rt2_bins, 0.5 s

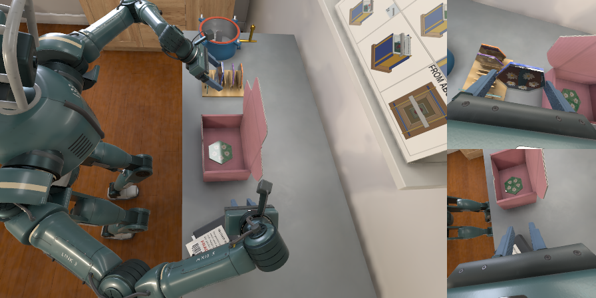R 558 -247 191, -1 57 -82, 100 1 -1, 31. L 527 222 160, 71 2 -71, 1 -100 -1, 99. Base. Camera 440 -399 795, 12 46 -88, 99 -7 10

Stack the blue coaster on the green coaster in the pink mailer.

0 128 128 128 128 128 128 184 122 33 126 128 193 128 31 128 128 128
